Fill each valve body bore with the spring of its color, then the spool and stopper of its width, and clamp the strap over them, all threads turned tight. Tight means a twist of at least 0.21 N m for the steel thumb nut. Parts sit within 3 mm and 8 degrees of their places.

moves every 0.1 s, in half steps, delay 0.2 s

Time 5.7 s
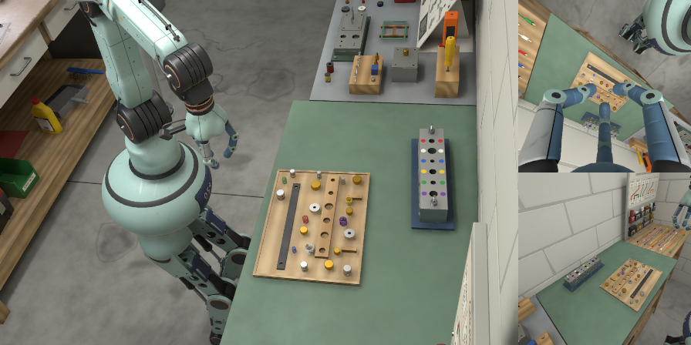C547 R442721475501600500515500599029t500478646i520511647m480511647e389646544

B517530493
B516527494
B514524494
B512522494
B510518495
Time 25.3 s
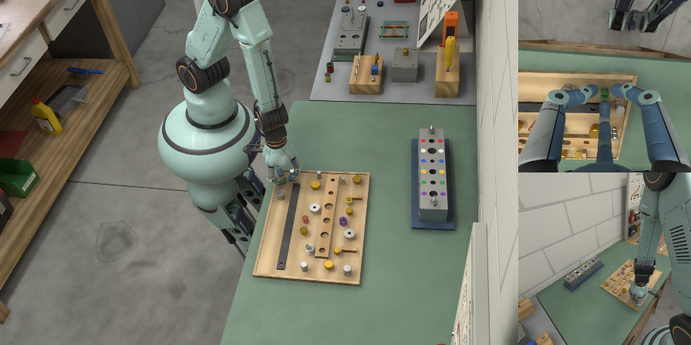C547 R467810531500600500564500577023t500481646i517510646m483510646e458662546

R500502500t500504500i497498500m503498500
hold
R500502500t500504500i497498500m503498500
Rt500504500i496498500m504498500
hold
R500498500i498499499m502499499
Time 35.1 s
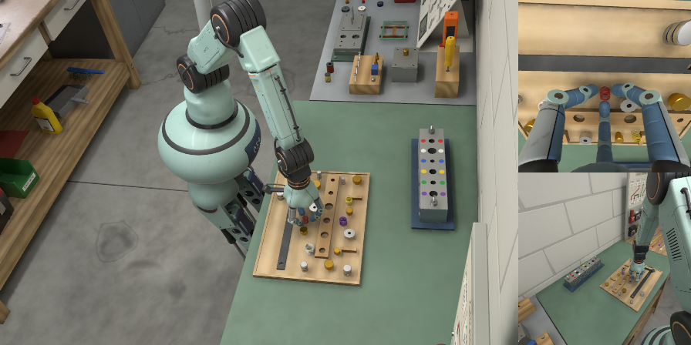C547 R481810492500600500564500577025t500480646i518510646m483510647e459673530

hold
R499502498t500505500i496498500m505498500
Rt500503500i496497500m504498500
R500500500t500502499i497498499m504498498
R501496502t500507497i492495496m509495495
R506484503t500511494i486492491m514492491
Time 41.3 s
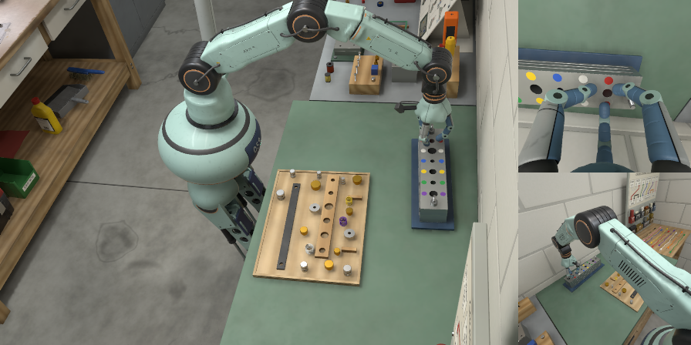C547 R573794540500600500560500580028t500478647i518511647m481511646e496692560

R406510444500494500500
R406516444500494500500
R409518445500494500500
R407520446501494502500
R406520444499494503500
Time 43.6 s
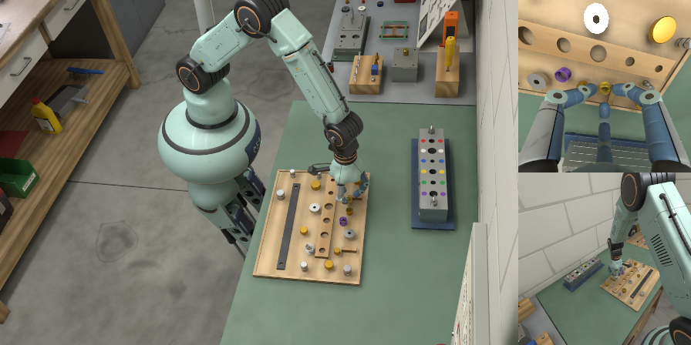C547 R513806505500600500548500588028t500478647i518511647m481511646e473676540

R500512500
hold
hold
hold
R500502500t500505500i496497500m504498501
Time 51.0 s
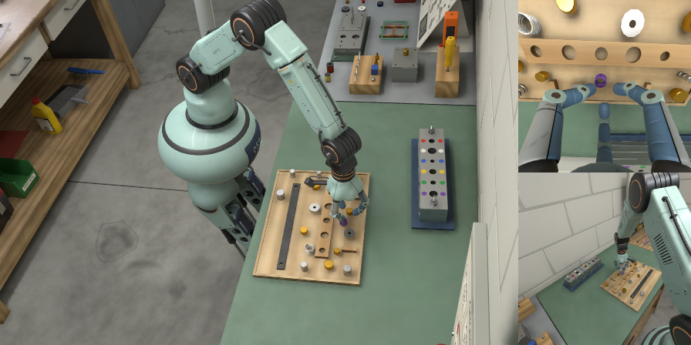C547 R508804488500600500564500577030t500477646i520512646m480511646e469678532

hold
hold
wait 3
R500506500
R499514498
R501522497502500499500
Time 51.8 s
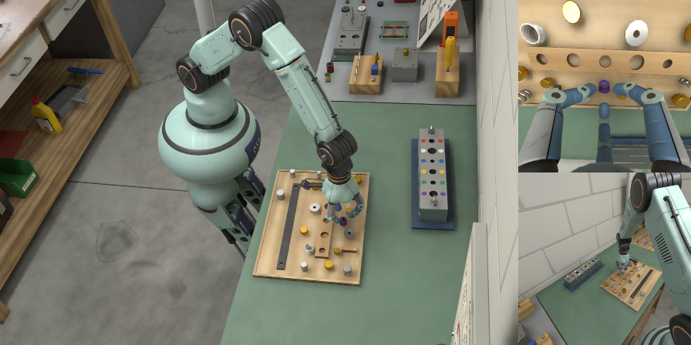C547 R507804487500600499564500577030t500477646i520512646m480511646e469678532

R502524499
R500522500
R500512500
R500506500
hold
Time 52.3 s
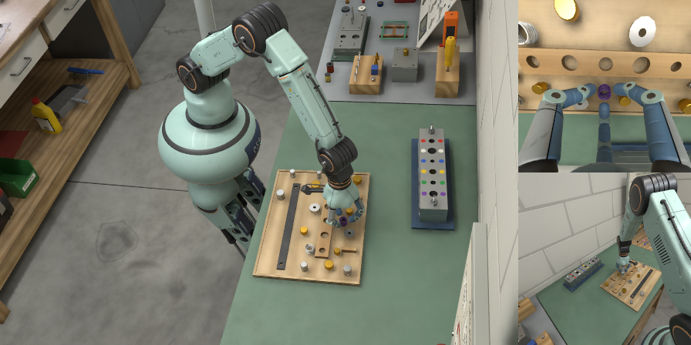C547 R507810487500600500564500577030t500477646i520512646m480511646e470681530

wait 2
R500502500t500504500i496498500m504498500
hold
R500502500t500504500i496498500m504498500
Rt500504500i496498500m504498500
Rt500502499i497498499m503499499
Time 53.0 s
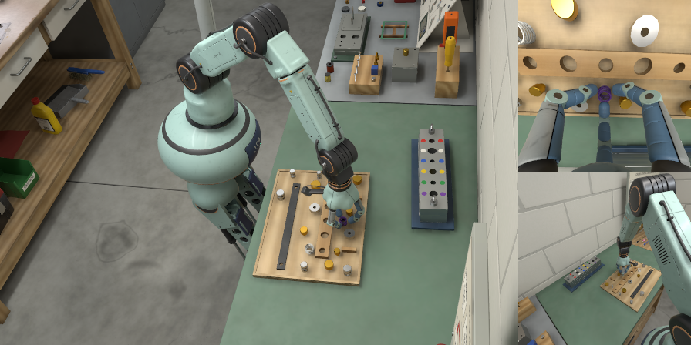C547 R507810487500600500564500577023t500481646i517510646m483509646e471682530

R500498500t500506497i492495496m508495496
R504488500t500510495i486492492m514492492
R516474500t500512495i485491492m515492492
R543464504500502500500t500511495i486492492
R569458506
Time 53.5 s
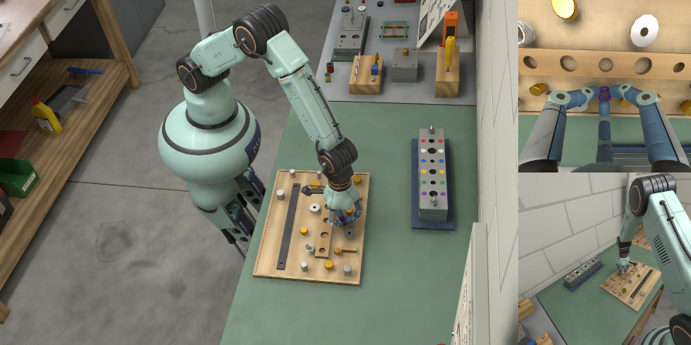C547 R508809487500600500564500577016t500484645i514508646m486507645e470681531

R584458509
R589460509500502500500
R592464510
R593468509500502500500
R596474510500502500500
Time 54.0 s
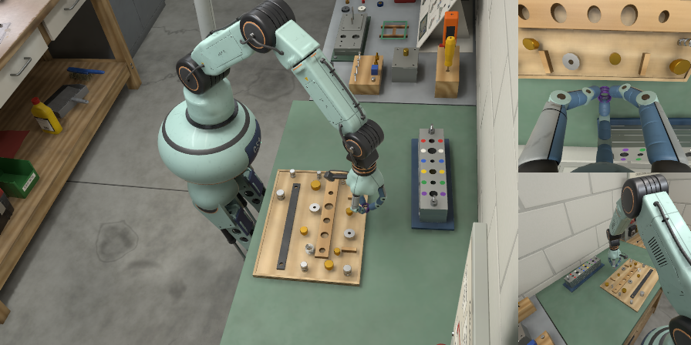C547 R528798489500600500565500576016t500484645i514508646m486508645e477683535

R596482510500502500500
R596490510500502500500
R593496509499502498500
R584500509499502498500
R572504507499502498500
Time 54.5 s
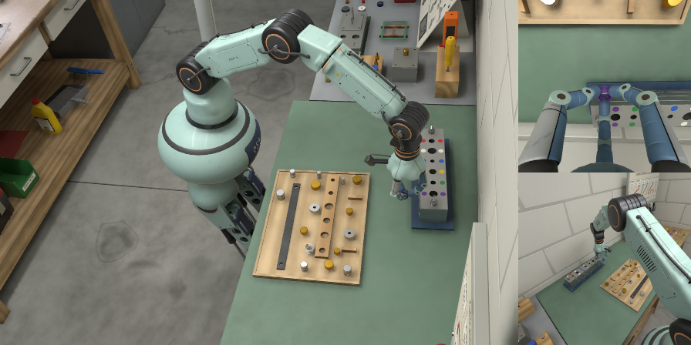C547 R554792492499600500567500575016t500484645i514508646m486508645e489698537

R550506505499502498500
R529506503
R513504500
hold
hold
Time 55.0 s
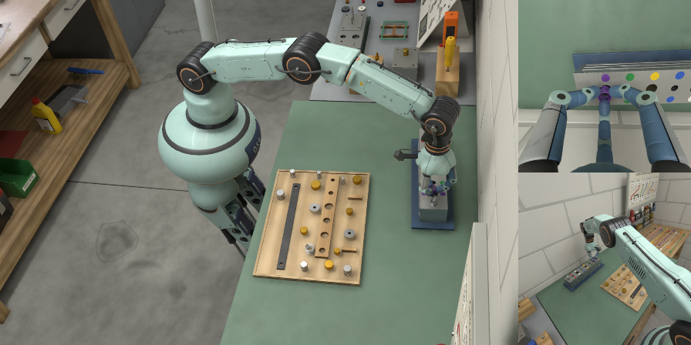C547 R568793493500600500568500574016t500484645i514508646m486508645e496712537

hold
hold
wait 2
R499504503
R499508503
R499510503
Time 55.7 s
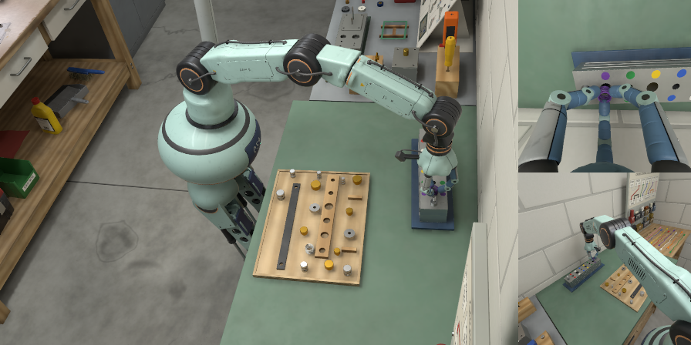C547 R568793493500600500568500574016t500484645i514508646m486508645e496711537

R498510501
R500508500
R500506500
hold
hold
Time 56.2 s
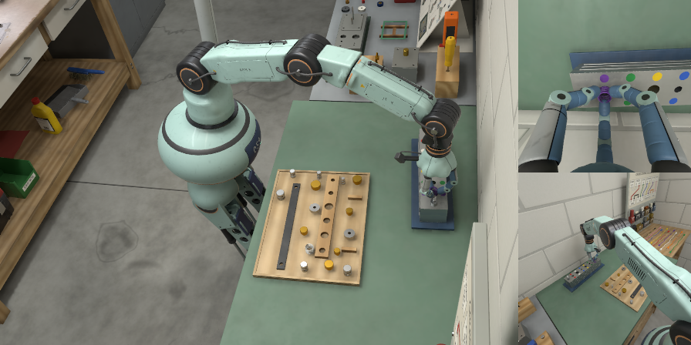C547 R568796493500600500568500574016t500484645i514508646m486508645e496712537

hold
Rt500505498i493496497m507496497
R500500500t500499500i499500500m501500500
Rt500498500i502501500m498501500
Rt500496500i503502500m497502500
Rt500496500i504502500m496502500
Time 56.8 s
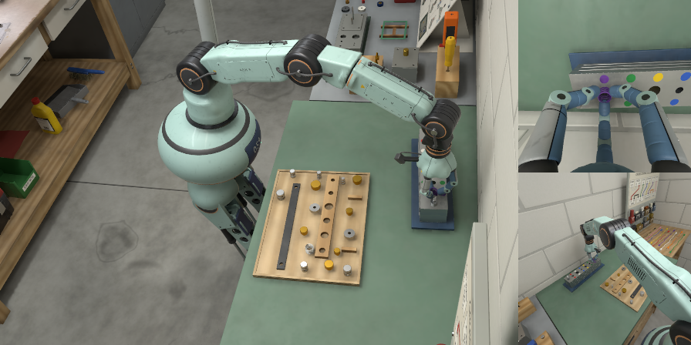C547 R568796493500600500568500574018t500483646i515509646m485508646e496712537

Rm497502500
Rt500497500i503502500m497502500
hold
Rt500498501i502501501m498501501
hold
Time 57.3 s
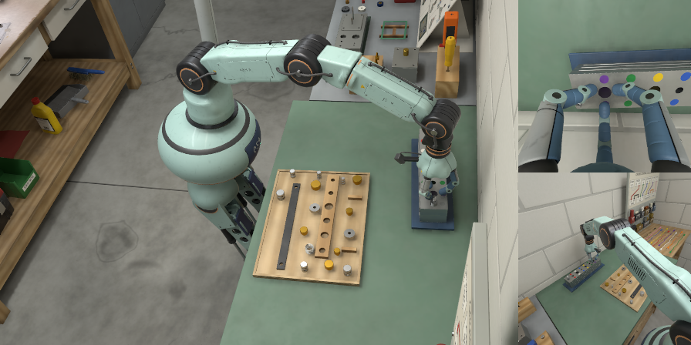C547 R568796493500600500568500574029t500477646i519511646m481511646e496712537

Ri501500500
hold
R497490499
R495474498
R475464491500504500500
R442464481500508500500
R418474474500512500500
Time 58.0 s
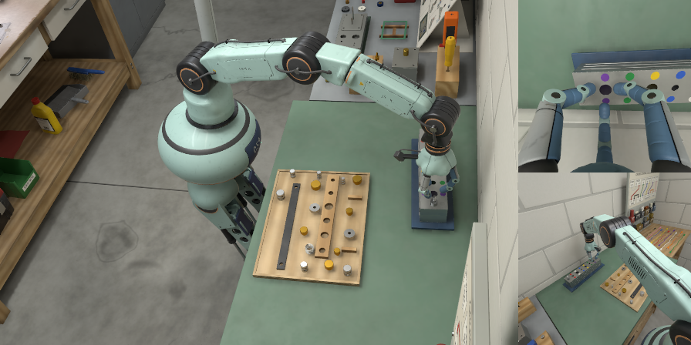C547 R566792492500600500569500573032t500476647i521512646m479512647e494707537

R404490470501520502500
R400506470501526502500
R401514469500530500500
R400518470500532500500
R399522468501534502500
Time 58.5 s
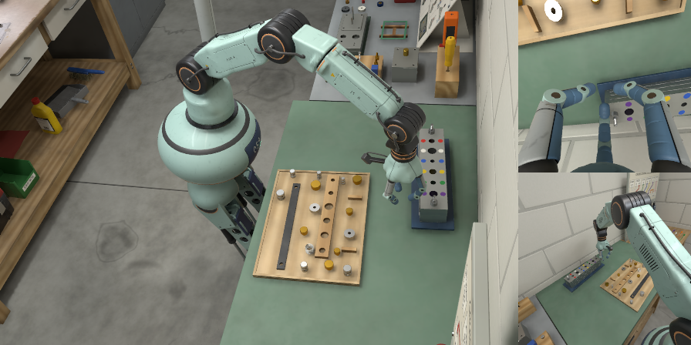C547 R541790485500600500582500558032t500476647i521512646m479512647e481688534

R403522468501536502500
R401524469501538502500
R400524470500538500500
R401524469498536501500
R404524470499534503500
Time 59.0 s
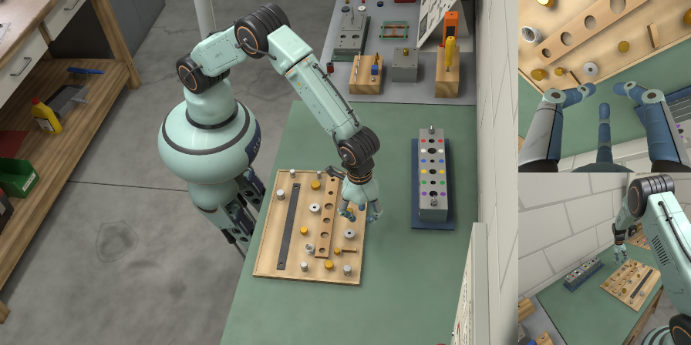C547 R513796476501600500596499527032t500476647i521512646m479512647e469681529

R401526469501534502500
R410522472500532500500
R420520475500530500500
R438516481501528502500
R457512487499526503500
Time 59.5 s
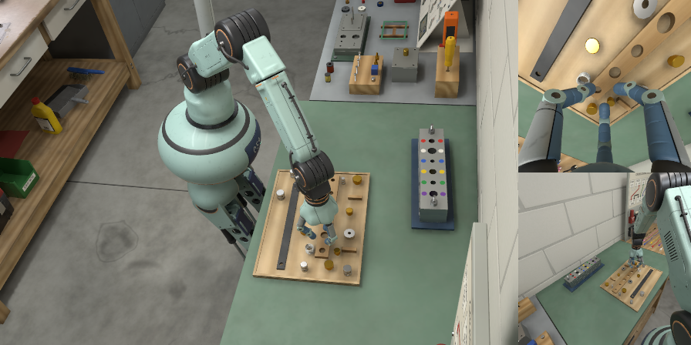C547 R488803469501600500600499496032t500476647i521512646m479512647e458679523

R477506492498518501500
R492502498500508500500
R497500499
hold
hold
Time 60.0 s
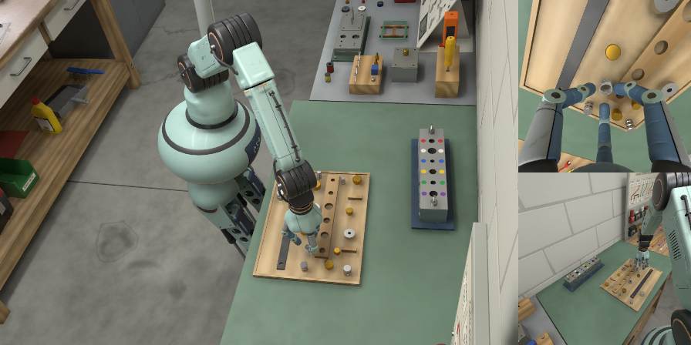C547 R482804467500600500598500482032t500476647i521512646m479512647e456679521

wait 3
R500506500t500498500i502501500m498501500
R500512500
R498518501
R498522501
R498518501
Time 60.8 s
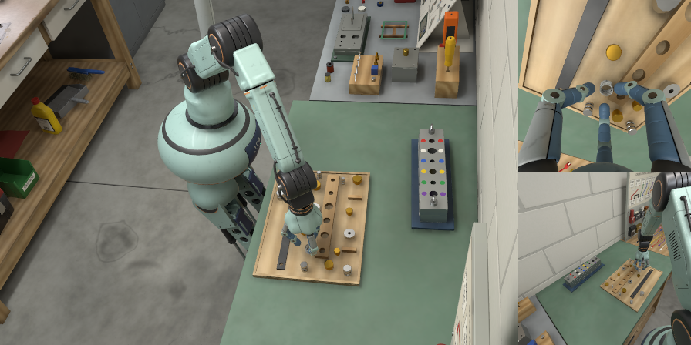C547 R482806467500600500598500482035t500475647i522513646m478513647e456681520

R498512501
hold
hold
hold
R503502501t500505500i496498500m505497500
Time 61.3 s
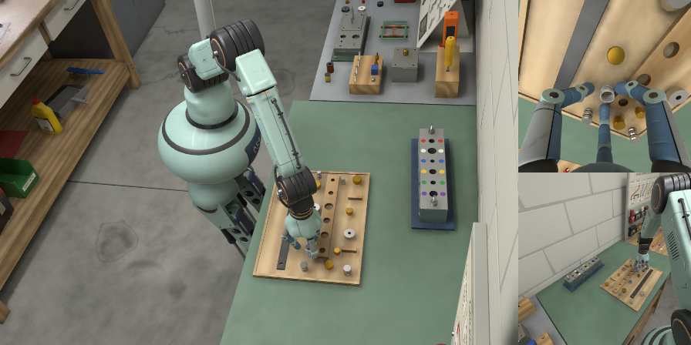C547 R481809467500600500598500482036t500474647i522513646m477513647e457682519

R504502500
R506502499t500505500i496498500m505497500
Rt500505500i496498500m505497499
Ri496498500
Rt500502499i499499499
